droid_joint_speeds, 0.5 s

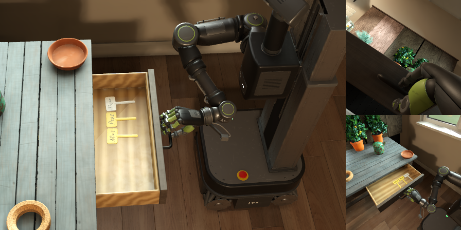R joints 89 1 71 119 -5 108 -64, 406 190 37, 77 24 -60, 62 0 79, 27, tips 16 28 113, 24 71 114, 6 71 114, -11 70 111, -28 88 96. Torso joints 430. Camera 602 1191 1599, -12 -56 -82, -99 11 7

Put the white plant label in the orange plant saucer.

[0.04, 0.08, 0.28, 0.16, 0.32, -0.02, -0.19, 0.67, 0.000, 0.000, 0.000, 0.000, 0.000, 0.000, 0.000, 0.000, 0.000, 0.000, 0.000, 0.000, 0.001, -0.005, 0.002, 0.000]
